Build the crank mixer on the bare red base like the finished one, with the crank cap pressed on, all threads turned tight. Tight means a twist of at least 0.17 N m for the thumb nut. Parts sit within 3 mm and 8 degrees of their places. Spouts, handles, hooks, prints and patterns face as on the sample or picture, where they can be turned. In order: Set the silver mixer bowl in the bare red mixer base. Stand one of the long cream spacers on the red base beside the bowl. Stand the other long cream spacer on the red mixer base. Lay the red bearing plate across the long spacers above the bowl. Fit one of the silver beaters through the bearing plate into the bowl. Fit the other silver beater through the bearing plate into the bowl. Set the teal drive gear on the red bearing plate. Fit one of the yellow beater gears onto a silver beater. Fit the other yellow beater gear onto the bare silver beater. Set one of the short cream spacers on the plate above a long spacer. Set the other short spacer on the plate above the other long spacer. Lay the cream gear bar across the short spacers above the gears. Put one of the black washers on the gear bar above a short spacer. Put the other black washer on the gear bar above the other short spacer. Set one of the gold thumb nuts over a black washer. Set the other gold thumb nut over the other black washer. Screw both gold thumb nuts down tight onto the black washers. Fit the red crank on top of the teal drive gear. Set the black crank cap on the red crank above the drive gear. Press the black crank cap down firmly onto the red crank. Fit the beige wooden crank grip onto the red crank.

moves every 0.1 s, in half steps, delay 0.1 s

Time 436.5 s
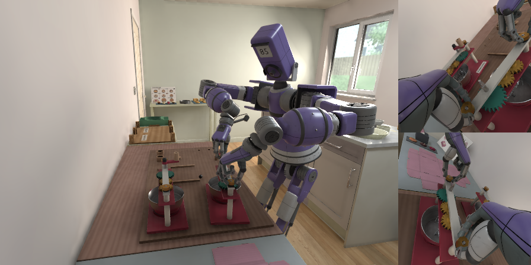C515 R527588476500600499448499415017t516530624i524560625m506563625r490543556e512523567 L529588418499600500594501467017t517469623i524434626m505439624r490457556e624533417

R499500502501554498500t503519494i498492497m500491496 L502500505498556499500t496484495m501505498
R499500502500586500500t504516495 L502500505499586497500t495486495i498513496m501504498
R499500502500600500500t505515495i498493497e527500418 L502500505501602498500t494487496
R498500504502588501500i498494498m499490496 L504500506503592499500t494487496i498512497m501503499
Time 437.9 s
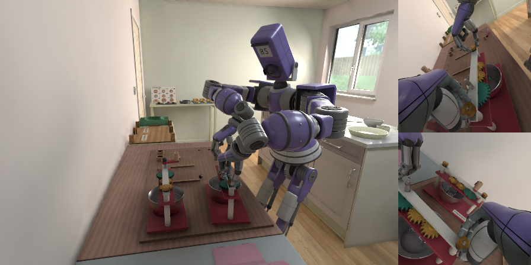C515 R527588476500600500404500471021t512528624i525562625m505565626r490543556e518522550 L529588419500600500549500413018t508469623i525434626m507439624r490457556e606536420

R501500503500470500500t500498500i500502500m500502500 L502500501500472500500t501502500i500498500m500498500
R499500502500428500500t500497500i500502500m500503500e477494560 L503500499498428499500t502503500i500497500m500497500e574488481
R501500503500402500500t501496500i499507500m500504500r500498504 L504500502498400499500t505506501i500497500m500493501r500502504
R501498503500398500500t502497500i499506500m501503500r500499505e476496584 L503498504500396500500t505505501r500501505
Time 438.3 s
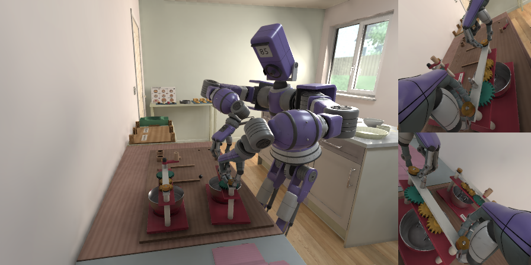C515 R527588476500600500418500443026t512525624i525565625m505568626r490543556e516522555 L529588418500600499573499432023t509472623i525432626m507436624r490457556e612536418

R500498500498410499500r500499505 L499498502501410503500t504503501m500495501r500501505
R498498499498444499500t502500501r500499506 L498498499501446503500i499499500r500501505
R498502499498478499500 L499502502502480501500r500501505
Rt501500500r500499503 Lt501500500r500501504
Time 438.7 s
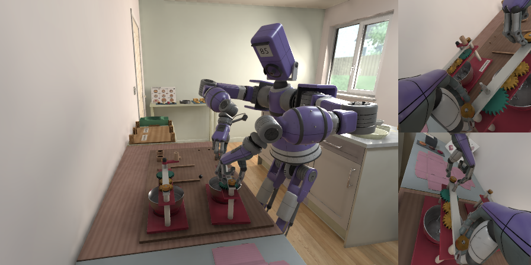C515 R527588477500600500457500410032t515523625i524570625m506570626r490540564e512522568 L529588419500600500597500477032t514476624i524430626m507430625r490459564e625533417

hold
Rt500505500i500497500m500496500r500500501 Lt501496500i500505500m500503500
Ri500495500m500494500 L503500499t500495500i500506500m500505500
R499500502m500494500 L504500500t500495500i500507500
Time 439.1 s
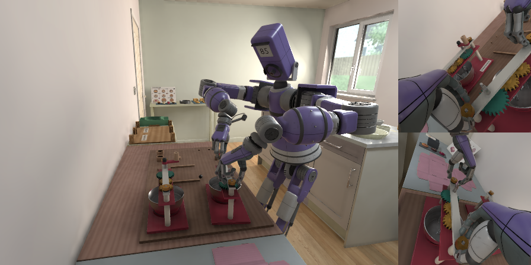C515 R527588476500600499457500410025t515526625i524567625m506567626r490540566e512522569 L529588419500600500597500477026t515474624i524434626m507433625r490460566e626533417

Rt500500499i500495500m500494500 L504500500t500501500i500507500m500505500
Rt500500499i500495500m500494500 Li500502499m500505500
Ri499497500m500499499 Lt501494499i499505498m500502499
R500500500502504501500t501509499i499497499m500496498r500500499 L502500501500506500500t502483496i499509497m499506497r500500497
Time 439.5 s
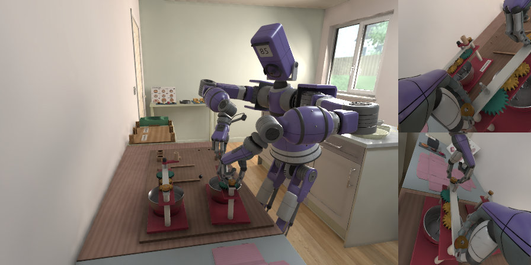C515 R526588477500600499457499410021t515526624i524563626m506562626r490540566e512522569 L530588419500600500597500477022t515473624i524436626m507436626r490460566e626533417

R500500500502522501500t502518495i498493497m500492496r500500497 L504500502500522500500t502475492i498514496m499510495
R500500500500540500500t502525492i498489496m499488495 L502500501500538500500t502480493i498513496m499509496r500500497
R500500500498548499500t503524492i498489496r500500497e507496468 L502500501500548500500t501485495i498511497m500508497r500500497
R500500500500548500500t505525491i498489496m499487494r500500497 L502500501500550500500t500483494i498512496m500509496
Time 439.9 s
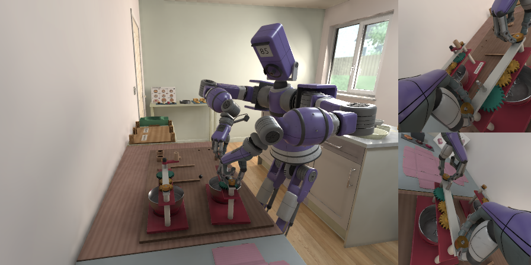C515 R527588477500600499438500422017t511529624i524562625m506562625r490540563e513522565 L530588419500600500590500456018t517469624i524437626m505436625r490459562e623534417

R500500500500550500500t508525492 L501500503500550500500t499481493i498513495m501510496r500500497
R500498500500546500500r500500497 L500498500500544500500t498478492i497514495m500511495r500500497e462500506
R499500502500530500500 L500498500500530500500
Rt513524492r500501497 Lt496478492m500510496r500499498
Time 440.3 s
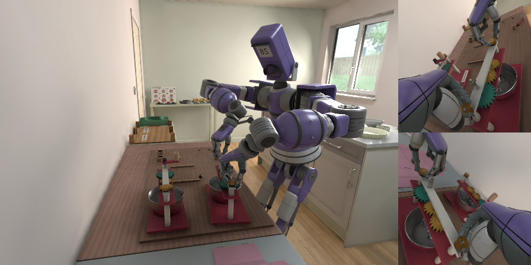C515 R526588477500600499419500442016t508530623i524562625m506561625r490540560e514522559 L530588419500600500574501433017t519469624i524438625m505437624r490459559e618535418

Lt495478492r500499498
hold
Rt514524491i498488496m500489495r500501499 Lt494478492r500499499
hold
L501498498t493478491r500499499
Rt515524491i496488496r500501499
Lt492478491i499513495
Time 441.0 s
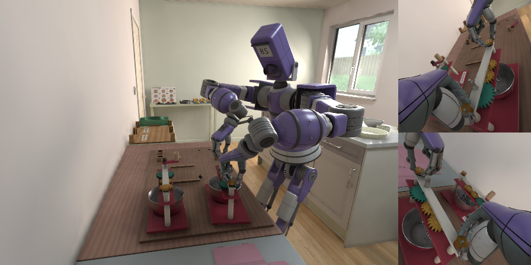C515 R526588477500600499418500443016t510531623i525562625m506561625r490542556e515522558 L530588419500600500573500431017t519469624i523437625m506437624r490457556e616535418

L501498498
R502500496 Lt491479492
Rt514524491m499490496 Lt494480493i498513496m500509496
R502500496500500500500t507512497i499494498m499495498 L501498498500500500500t495490497i499506498m500504498
R502500496500498500500t499500500i501500500m501500500 L499498497500498500500t501500500i499500500m501500500
R502500496t500499500i500501500m501501500 Lt500501500i500499500m500499500
Rt501499500i499502500m501502500 Lt500501500i500499500m500499500
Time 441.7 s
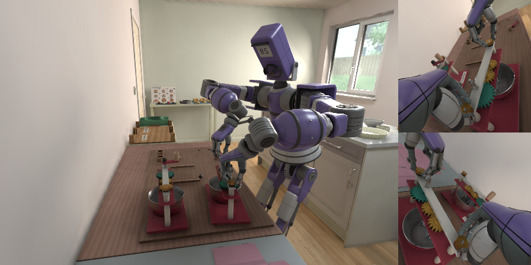C515 R526588477500600500418500442019t509528624i525563625m506562625r490543556e515522558 L530588419500600500574500432020t520470624i524436626m506436625r490457556e617535418

R504500497500482500500t502499500i499503500m500502500 L501500498500482500500t499502500i500498500m500498500
R503500499500456500500t502498500i500504500m500503500 L500500500500456500500t499503500i500497500m500497500
R500500500500436500500t503495500i500505500m500507499r500498504e487498549 L502500501500436500500t497505500i500494500m500495500r500501504
R499500502500428500500t505496500r500499505 L501500503500428500500t497504500r500501505
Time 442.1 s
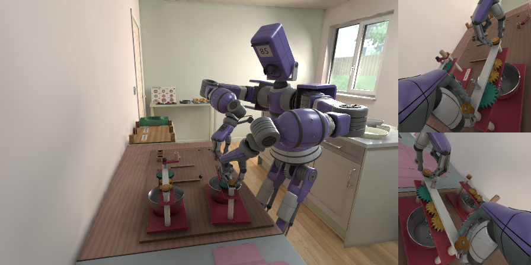C515 R527588476500600500431500428026t511526624i524567625m507565625r490543556e513522564 L530588419500600500585500448026t519473624i524433626m506433625r490457556e622534417

R497498501500444500500t503498500m500504500r500499505 L499500502500444500500t497502500i500498500r500501505
R498500499500474500500r500499506 L499500502502474501500t498501500r500501505
Rt501501501 Lr500501505
Rr500499503 Lr500501504
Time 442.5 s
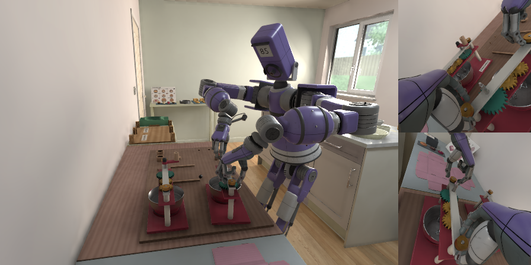C515 R527588476500600500457500410033t514523624i524570625m507571625r490541564e512522568 L530588419499600500597501476032t516476624i524430626m506430625r490459563e626533417

Rt501501500r500500502 L500500500500500500500
Rr500500501 Lt499500500
hold
R499502502
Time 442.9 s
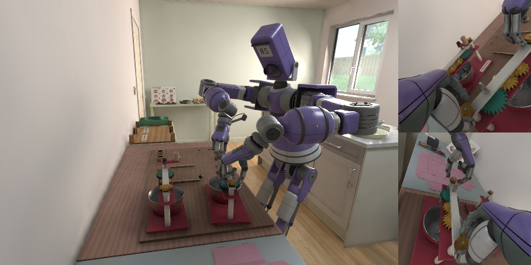C515 R527588476500600500457500410031t515524624i524570625m507571625r490540566e512522568 L530588419499600500597501477032t515476624i524430626m506430625r490460566e626533417

hold
hold
hold
Rt500502500i500498500m500497500 Lt500498500i500504499m501503500
R502498501t500504500i500496500m500496500 L501500498t500496500i500506499m501504500
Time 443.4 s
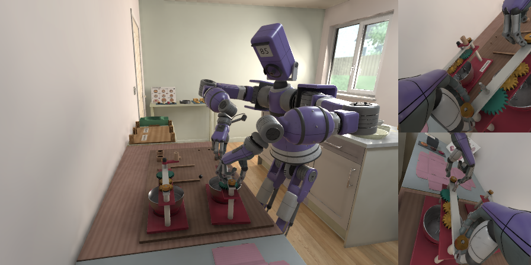C515 R526588477500600500456500410031t515524624i524570625m507570625r490540566e512522568 L530588419499600500597501476031t515476624i524431625m506430625r490460566e626533417

Rm500496500 Li500505500m500504500
Rt500504500i500496500m500496500 Lt500496500i500504500m500504500
Rt500503500i500496500m500496500 Lt500497500i499498500m500504500
R501500498500502500500t500504500i499496500m500496500 L500502500498502499500t500497500m500502500
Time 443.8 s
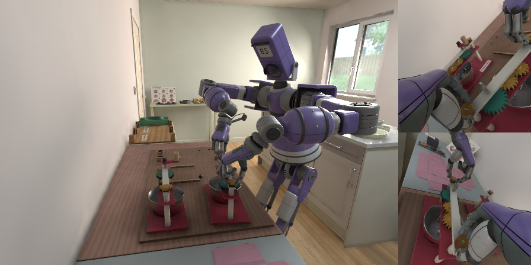C515 R527588477500600500456500410022t515528624i524565625m507565625r490540566e512522569 L530588419499600500597501476022t515472624i524434625m506435625r490460566e626533417

R500500500500518500500t500499500i499501500m500495500 L502500501500520500500t500497499i499503499m500502499
R500502500500536500500t501509498i499496499m499497499r500500499 L502500501500538500500t501489497i499509499m500506498r500500498
R500502500500548500500t502519494i499491497m499493496r500500497e507496468 L502500501500548500500r500500497
R503500499500550500500t503527490i498487496m499489495 L502500501500548500500t500488496i499508498m500507497r500500497e468500502
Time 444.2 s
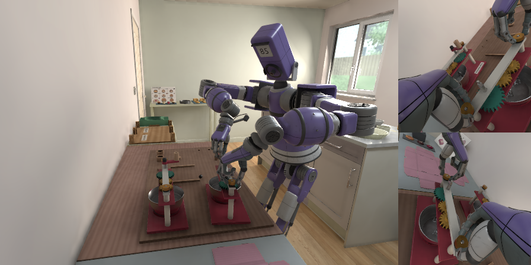C515 R527588477500600500439500421019t513529624i524563625m506563625r490540565e513522565 L530588419499600500590500456020t517470624i523435626m506435625r490460564e623534417

R503500499500550500500t505526490r500500497 L502500501501550498500t499485495i499508497m500509496r500500497
R501500498500546500500t507526491i498488496m500488495r500500497 L500500500500546500500t499484495r500500497
R500500500500530500500t510525491 L500500500500530500500t498484495i499509497m499510496r500500497
Rt512525491r500500497 L500498500500512500500t497481493i499510497m499510496r500500497
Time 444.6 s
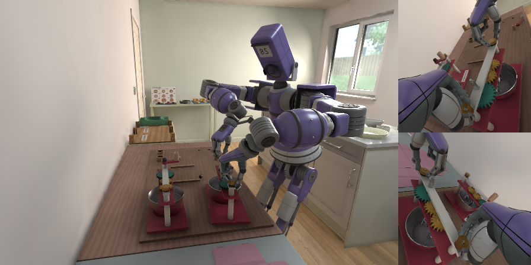C515 R527588477500600500418500442017t509530623i524562625m507563625r490540561e515522558 L530588419500600500573501432018t519469624i523436625m506436625r490460560e617535418

Lt496479492i499511497m500511496r500499497
Rt513526490m499487494r500501497 Lt496478491i499512496m500512495
Rt509520494i498492498m499490496 Lt497483494i499509497m500509496
Rt503507499i499497500m500497499r500500501 L500500500500500500500t499494499i499503499m500503499r500501501
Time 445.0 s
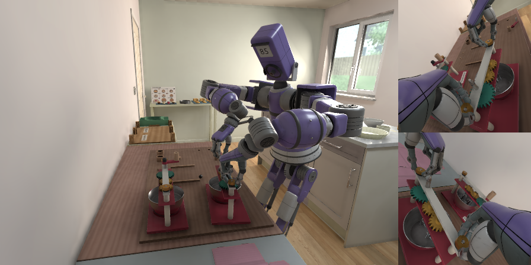C515 R527588477500600500418500443017t510530623i525562625m506563625r490541557e515522558 L530588419500600500573500431017t519468623i524437625m505436625r490459557e616535418

R501500498500498500500t499500500i500501500m501501500 L498500499500498500500t500501500i499499500m500499500
Rt500499500m501501500 Lt500501500i500498500m500499500
R501500498t500498500i500502500m500502500 L500500500500494500500t499501500i500498500m500498500
Rt501498500i500502500m500502500 L501500498500470500500t499502500i500498500m500497500
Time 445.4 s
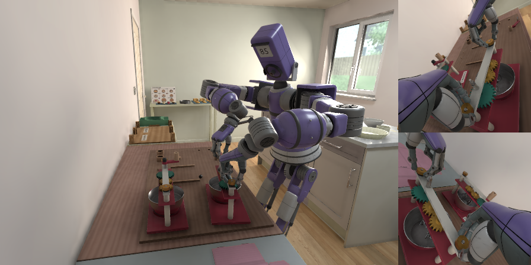C515 R527588477500600500418500442022t509528624i525564625m507566625r490541559e515522558 L530588419500600500574500433022t520471624i524434625m505435625r490460558e617535418

Rt501499500i500501500m500501500 L501500498500448500500t499503500i500497500m500497500
R500500500500502500500 L500498500500458500500
R500500500500504500500i500499500 Lt498502500i500498500m500498500r500500503
Rt501500500r500500501 Lt497502500r500500505
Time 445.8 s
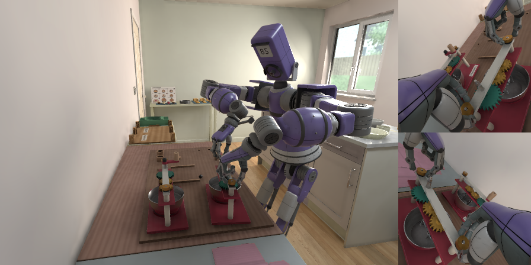C515 R527588477500600500418500443024t509527624i525565625m507567625r490541559e515522558 L530588419500600500589500454027t519473624i524432625m505432625r490460558e622534417

L500502500t497502500i500499500m501499500r500500505
Rt501500500i499500500r500500502 Lt498502500m501499500r500500504
Lr500500503
hold
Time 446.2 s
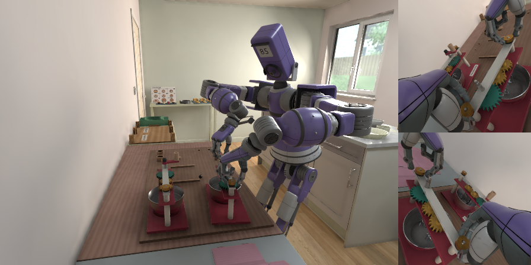C515 R527588477500600500417500444024t510527624i524565625m507567625r490541561e515522558 L530588419500600500589500454031t516476624i524430625m506430625r490460565e622534417

Rt501500500i500501500r500499501
hold
L500502500
hold
Rt502500500r500500502
Rt503500500r500500503
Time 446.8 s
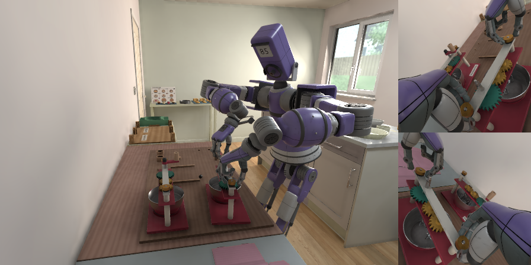C515 R527588477500600500417500444024t511527624i524566625m507567625r490540562e515522557 L530588419500600500589500454031t516476624i524430625m506430625r490460566e622534417

hold
Ri500501500m499500500 Lt499496500i500504500m500504500
Rr500501501
Rt501500501 Li500504500m500504500
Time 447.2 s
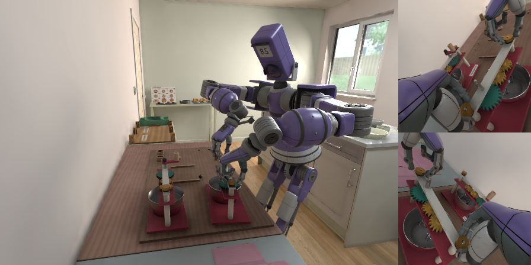C515 R527588477500600500417500444025t514527624i524566625m506567625r490540565e515522557 L530588419500600500589500454025t515473624i524433625m506433625r490460566e622534417

Rr500500501 Lt500497500i500504500m500504500
Li500504500m500505500
Lt500500501i500504500m500499500
Lt501492498i499503499m500504498r500500499
Lt502481494i498508497m499509496r500500497
Lt502480493m499510496
Lt501483494r500500497
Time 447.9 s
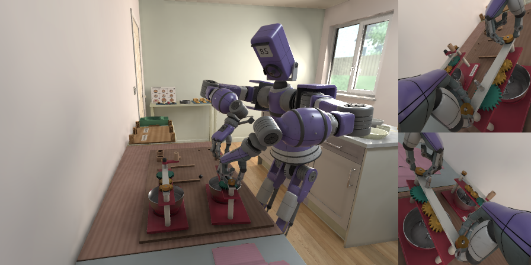C515 R527588477500600500417500444025t515527625i524567625m506567625r490540566e515522557 L530588419500600500589500453019t515470624i523437625m506435625r490460565e622534417

Lt501483494i499509497m500510496r500500497
Lr500500497
Lr500500497
hold
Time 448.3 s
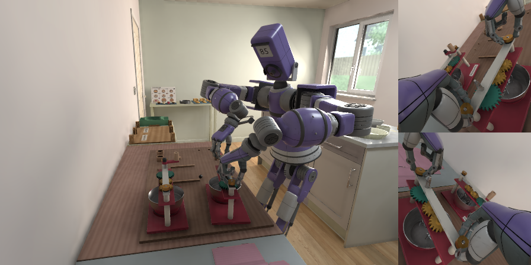C515 R527588477500600500417500444025t515527625i524567625m506567625r490540566e515522557 L530588419500600500589500453018t515470624i524437625m506436625r490460560e622534417

L498500499500510500500r500499497
L500500500500528500500
L500500500500542500500
L500500500500548500500t500481494i499510497r500499499e457500506
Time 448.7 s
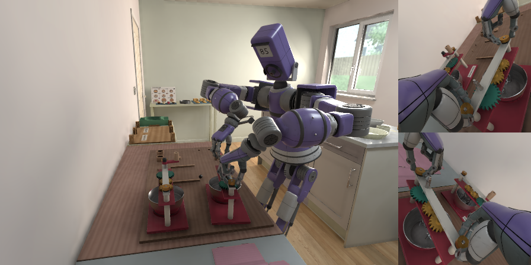C515 R527588477500600500417500444025t515527625i524567625m506567625r490540566e515522557 L530588419500600500582500443018t517469624i524437625m506436625r490459557e619535417

L500500500500550500500t498478492i498512496m500511496
L500498500500550500500t497476491i498513496m500511496r500498499
L502498501500540500500t495475490i498514495
L502500501500522500500t493475490
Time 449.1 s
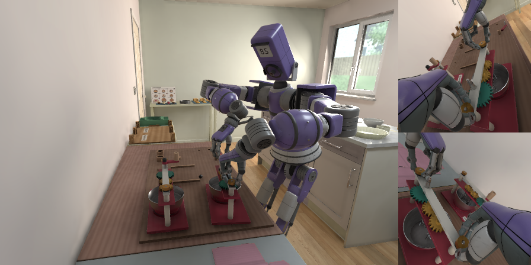C515 R527588477500600500417500444025t515527625i524567625m506567625r490540566e515522557 L530588419500600501558501419017t522469624i524436625m506438624r490457556e610536419

Lt492475490
hold
Lt491476490i498512496m500512495
R500500500500498500500t500495500i499505500m500505500 L500500500500500500500t495488496i499506498m500506497
Rt500494500i499506500m500506500 L498500499500498500500t501500500i500499500m501500500
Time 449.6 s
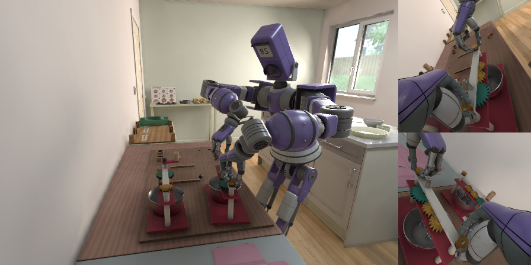C515 R527588477500600500417500444025t515527625i524567625m506567625r490540566e515522558 L530588419500600501554501416016t521468623i525438625m505437625r490457556e609536419

R500500500500496500500i500505500 L498500499498498499500t500501500m500499500
R500500500500498500500 Lt500501500i500499500m500499500
L500500500500500500500t499502500i499498500m500498500
Lt499502500i499497500m500497500
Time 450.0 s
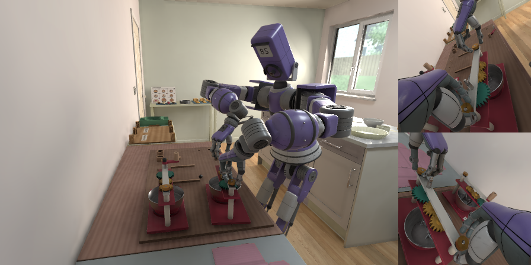C515 R527588477500600500419500442036t515521625i524573625m506573626r490540566e515522558 L530588419500600500555500416020t523470624i525436625m505436625r490457556e609536419

Lt496508500i499492500m501491500r500502504
Lt495508500i500492500m501493500r500501505
Lt495506500i500495500r500501505
Lr500501505
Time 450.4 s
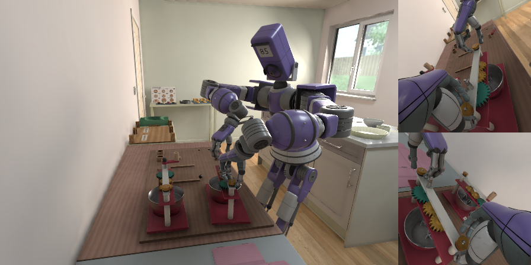C515 R527588477500600500418500442037t515521625i524573625m506573626r490540566e515523558 L530588419500600500555500416036t518478624i524427625m506427625r490458560e609536419

Rt500503500i500497500m500497500 Lt497498500i500502500m500502500r500502506
R499500502500502500500t501506499i500498500m500498499 L498500499t498497500i499500500m500501500r500501504
R499500502500504500500t501512497i499496499m500495498r500501498 L498500499500502500500t500489499i499504500m500504499r499500500
R499500502t500505500i500496500m500495500r500501500 L498500499500504500500t500497500m500504500r500500501
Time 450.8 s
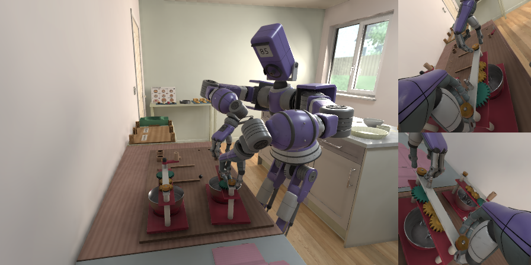C515 R527588477500600500418500443030t515525624i524571625m506570625r490540566e515523558 L530588419500600500555500416034t515477624i524428625m506428625r490460566e609536419

Rm500497501r500500501 Lt500498501r500500501
Rt500495501i500497501m500497501 Lt499499501i501503501m500503501
Rt500496500i500496500m500495500 Li501503500m500504500
Ri500495500m500495500 Lt500496500i500505500m500505500
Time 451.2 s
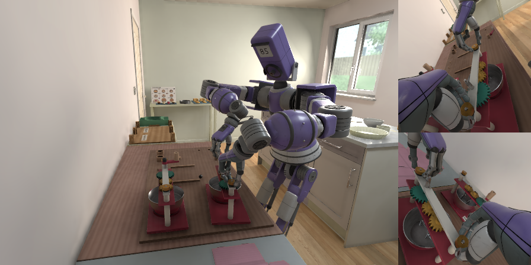C515 R527588477500600500417500444025t515526625i524566626m506566625r490540567e515523558 L530588419500600500553500415025t515472624i524432626m506433625r490460566e608536420

Rt500502500i500498500m500499500 Lt500495500i500506500m500505500
Rt501512498i499495499m500496498r500500498 Lt500501500i499500500m500505500
Rt502522494i498490497m500491496r500500497 Lt501490497i499504498m500504498r500500499
Rt502527490i498486495m500487494r500500497 Lt502479493i498509497m500507496r500500497
